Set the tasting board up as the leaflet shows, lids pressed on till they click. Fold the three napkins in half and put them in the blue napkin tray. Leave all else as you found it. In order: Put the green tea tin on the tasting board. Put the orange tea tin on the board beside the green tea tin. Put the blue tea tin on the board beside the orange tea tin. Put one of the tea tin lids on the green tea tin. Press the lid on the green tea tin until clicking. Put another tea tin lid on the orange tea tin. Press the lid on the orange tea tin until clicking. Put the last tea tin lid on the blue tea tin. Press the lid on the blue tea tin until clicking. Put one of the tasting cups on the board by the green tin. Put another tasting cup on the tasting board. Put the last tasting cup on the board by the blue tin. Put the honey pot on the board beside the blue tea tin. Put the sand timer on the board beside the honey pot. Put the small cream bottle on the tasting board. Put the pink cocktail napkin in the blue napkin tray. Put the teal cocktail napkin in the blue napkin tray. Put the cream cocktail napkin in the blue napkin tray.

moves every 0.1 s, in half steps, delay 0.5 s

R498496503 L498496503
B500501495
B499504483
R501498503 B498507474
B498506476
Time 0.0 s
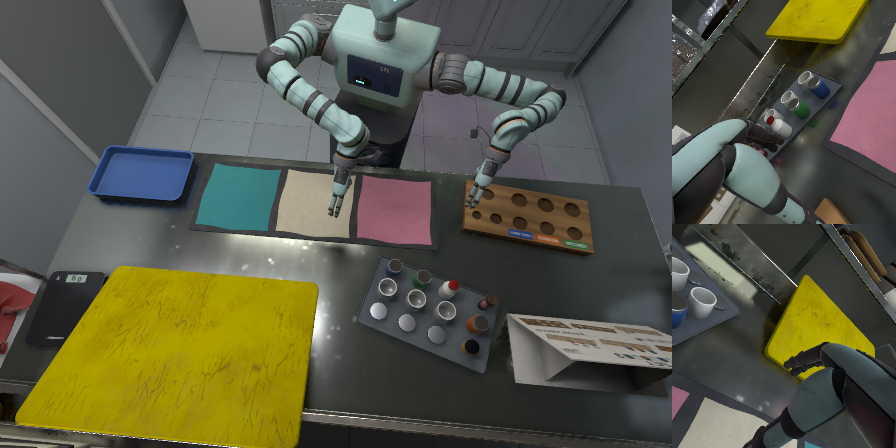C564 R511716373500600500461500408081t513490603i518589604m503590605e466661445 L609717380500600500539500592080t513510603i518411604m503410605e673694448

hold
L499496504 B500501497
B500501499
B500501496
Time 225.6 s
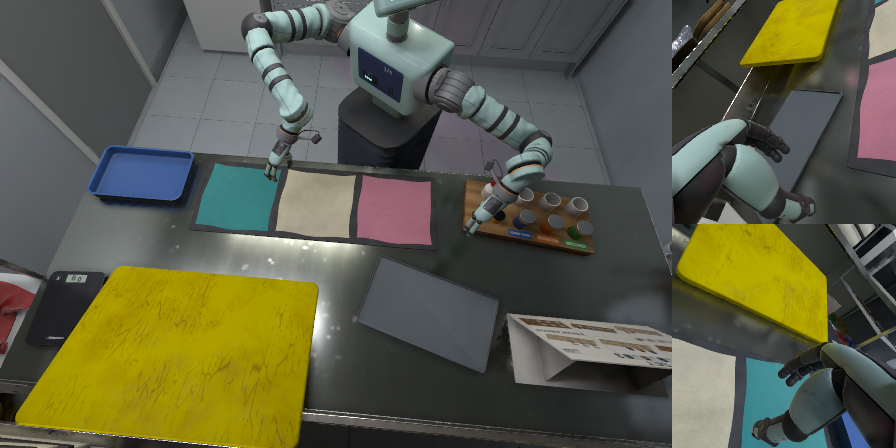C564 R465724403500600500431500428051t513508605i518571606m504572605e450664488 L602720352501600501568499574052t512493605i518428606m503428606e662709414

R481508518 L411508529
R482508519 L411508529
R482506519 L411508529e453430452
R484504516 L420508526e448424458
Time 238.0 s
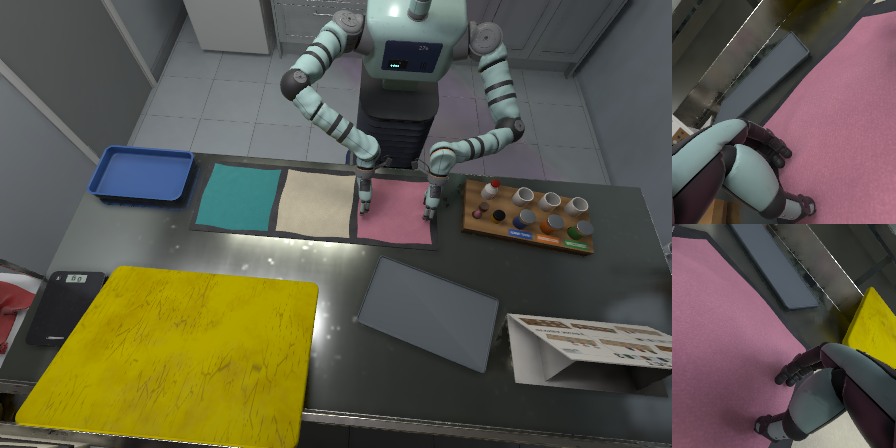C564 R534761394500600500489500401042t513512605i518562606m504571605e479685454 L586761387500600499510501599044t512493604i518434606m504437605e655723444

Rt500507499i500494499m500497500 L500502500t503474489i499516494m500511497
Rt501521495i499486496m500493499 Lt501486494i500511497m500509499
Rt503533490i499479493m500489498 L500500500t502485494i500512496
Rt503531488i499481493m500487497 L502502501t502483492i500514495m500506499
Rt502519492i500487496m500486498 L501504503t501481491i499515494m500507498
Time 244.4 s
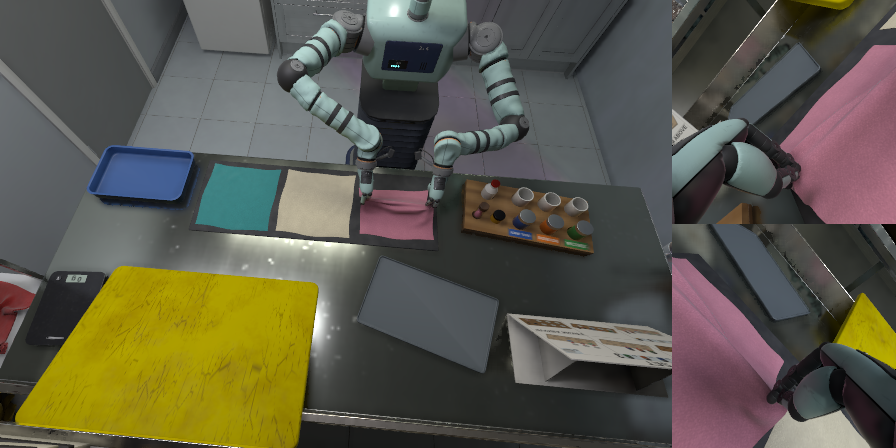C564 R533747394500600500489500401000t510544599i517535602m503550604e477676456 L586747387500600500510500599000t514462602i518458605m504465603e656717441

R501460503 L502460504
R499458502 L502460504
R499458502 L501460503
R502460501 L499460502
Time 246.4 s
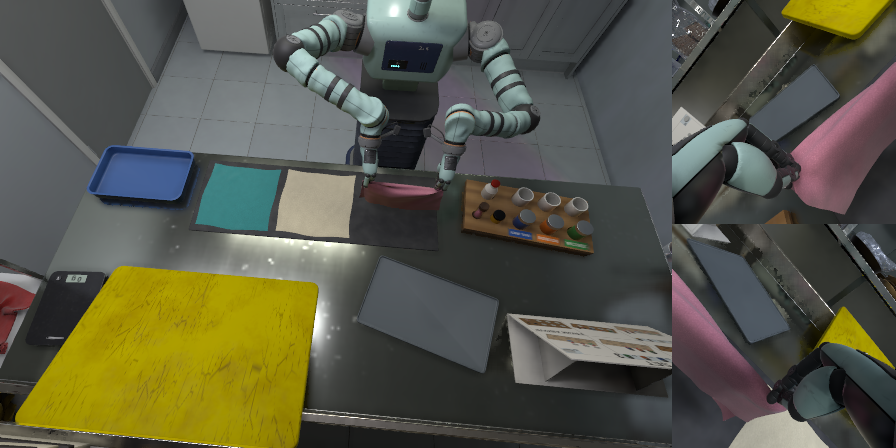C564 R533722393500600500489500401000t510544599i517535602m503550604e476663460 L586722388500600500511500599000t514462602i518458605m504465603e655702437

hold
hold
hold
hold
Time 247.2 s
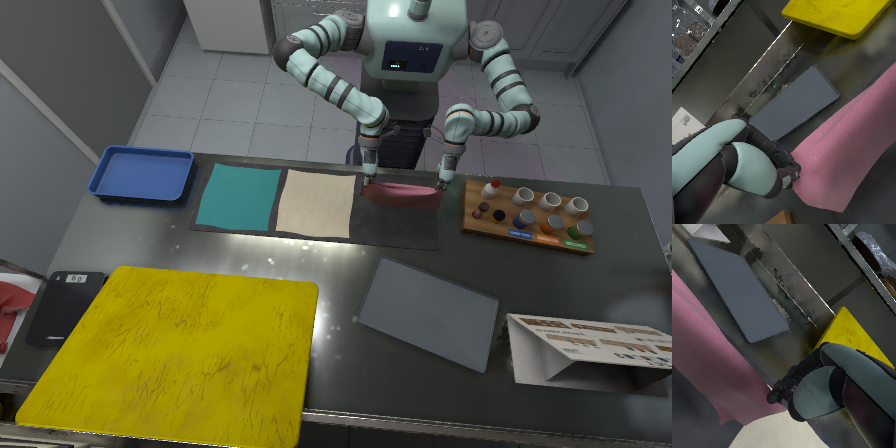C564 R533722393500600500489500401000t510544599i517535602m503550604e476663460 L586722388500600500511500599000t514462602i518458605m504465603e655702437

R502494518 L504496519
R506494528500498500500 L507494529
R507494536 L507494536
R507494543 L509494544500498500500
R509494547 L510494550
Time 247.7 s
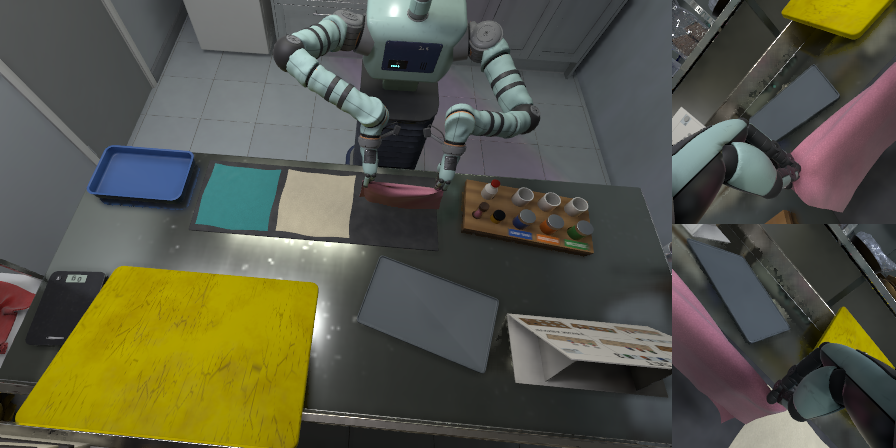C564 R534722394500600500489500401000t510544599i517535602m503550604e476662460 L586722388500600500511500599000t514462602i518458605m504465603e655702437

R510492550 L512492551i496524487
R509492552 L510492553
R509494552 L510492553
R510494550500498500500 L509492552t503474485m501508495
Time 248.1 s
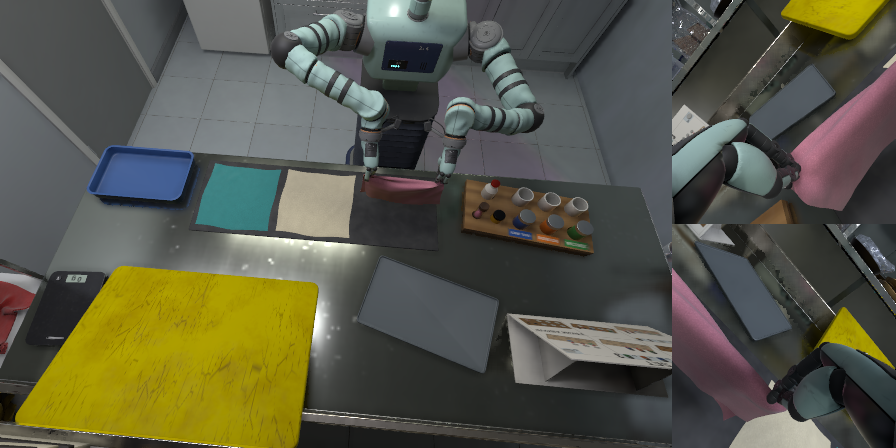C564 R535722401500600500490500401000t510544599i517535602m503550604e474661462 L587722395500600500511500599000t514462602i518458605m504465603e659701438

R510494550 L509494552
R508494549 L510494550500498500500e514486504
R508494542 L508494542e508488503
R507494533 L507494533e508488503
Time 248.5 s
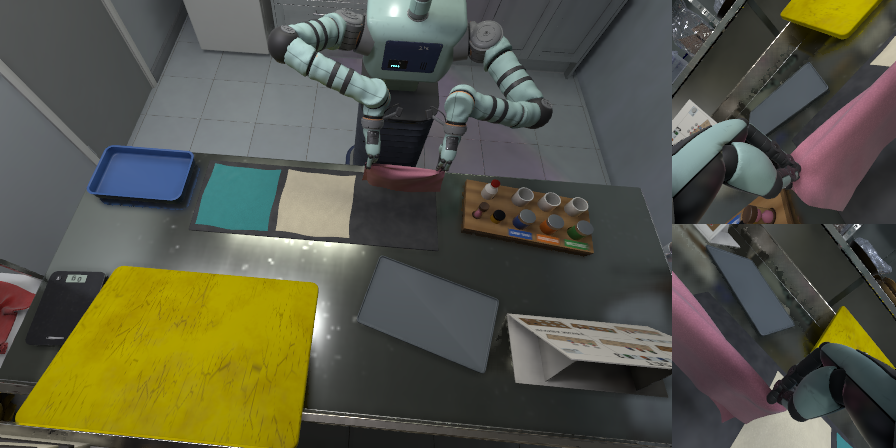C564 R537721412500600500490500401000t510544599i517535602m503550604e472658465 L590721407500600499510501599000t514462602i518458605m504465603e664697440

R505494525 L505494525e503490502
R503496517 L504496519e502494501
R501498510
L499496504
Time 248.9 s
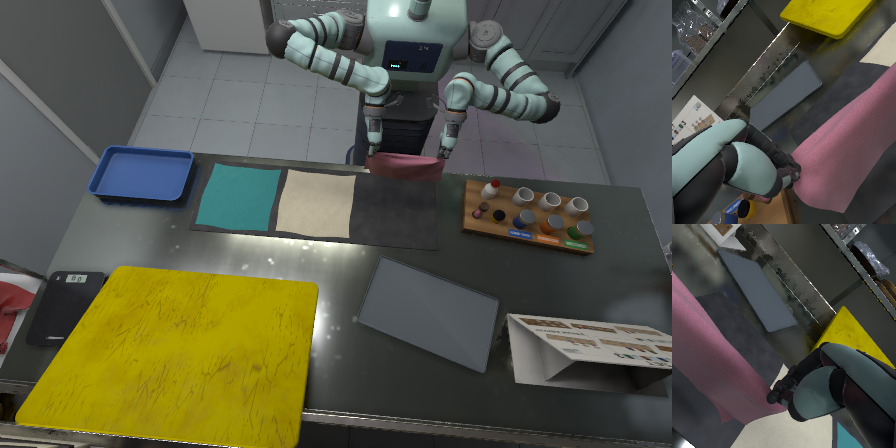C564 R539720422500600499491499400000t510544599i517535602m503550604e472656467 L592720417500600499510501600000t515462602i519458605m504465604e667694441

hold
hold
hold
hold
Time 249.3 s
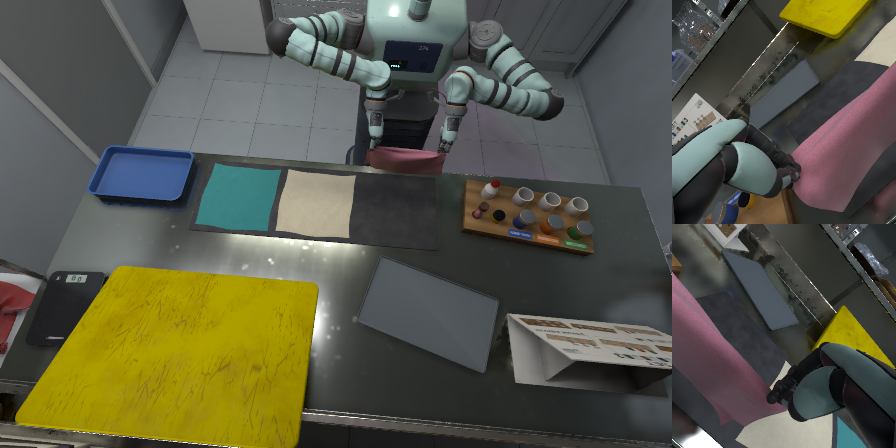C564 R540720425500600500491500400000t510544599i517535602m503550604e472656467 L593720421500600499510501600000t515462602i519458605m504465604e668692441

hold
hold
B500499500
B500495500
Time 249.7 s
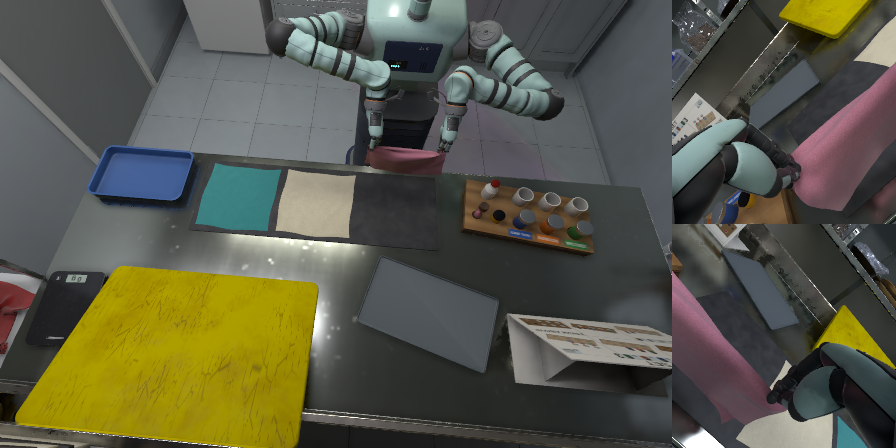C564 R540720425500600500491500400000t510544599i517535602m503550604e472655467 L592720421500600499510501600000t515462602i519458605m504465604e668691441

B499490500
B499485500
B499479500
B499474500
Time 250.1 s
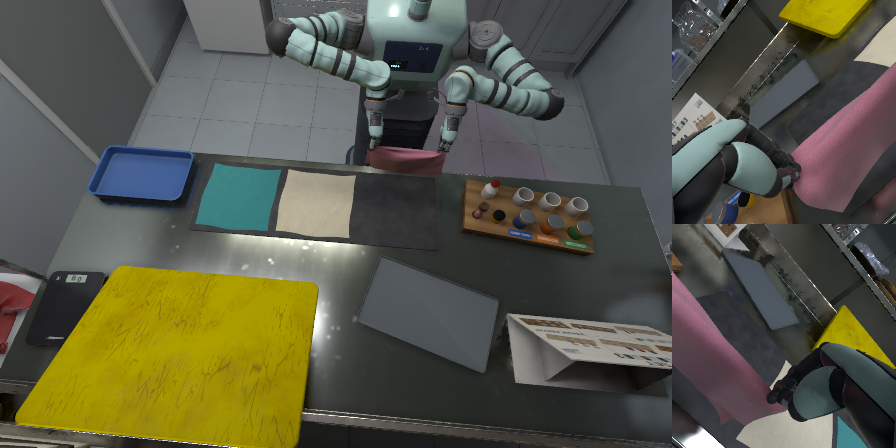C564 R540720425500600500491500400000t510544599i517535602m503550604e471655467 L592720421500600499510501600000t515462602i519458605m504465604e668691441

B499469500
B498464499
B498460499
B498456500
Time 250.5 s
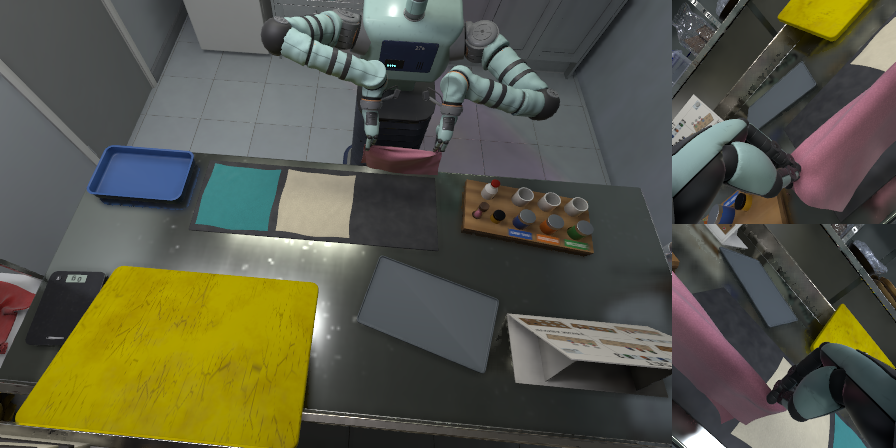C564 R534720426500600500491500400000t510544599i517535602m503550604e465655468 L587720422499600499510501600000t515462602i519458605m504465604e661691442

B497451500
B497447500
B497443499
B497440499
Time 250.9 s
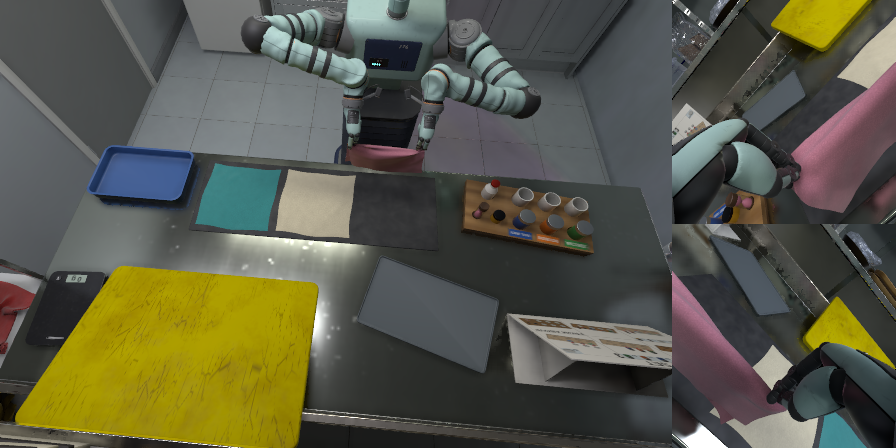C564 R518720428500600500490500400000t510544599i517535602m503550604e450655471 L571720424500600500510501600000t515462602i519458605m504465604e646691444

B497437499
B497435500
B497433500
B496431499
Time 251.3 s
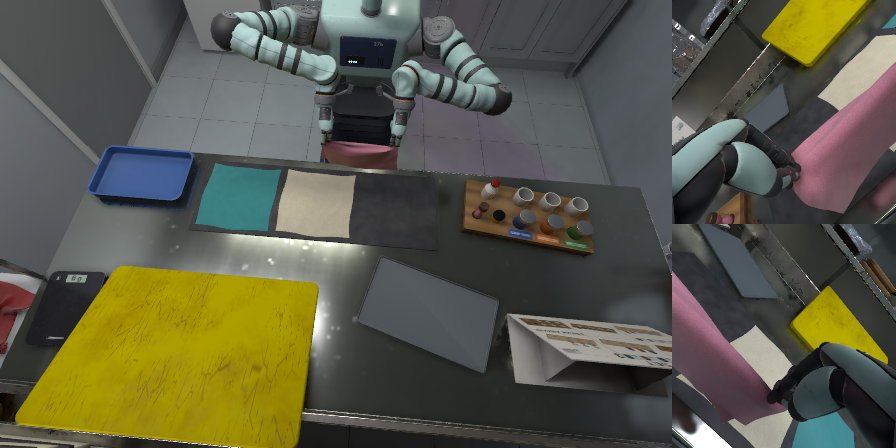C564 R495720432500600500490500400000t510544599i517535602m503550604e427655474 L548720427500600499510501600000t515462602i519458605m504465604e623691447

B496429499
B496428500
B497428500
B496427499
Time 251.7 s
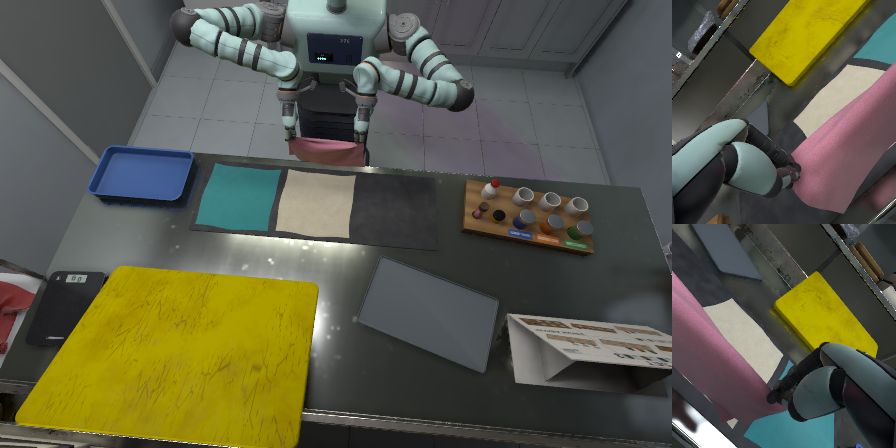C564 R467720436500600500490500400000t510544599i517535602m503550604e399655478 L519720431500600499510501600000t515462602i519458605m504465604e595691451

B496426499
B496426499
B497428499
B497429500
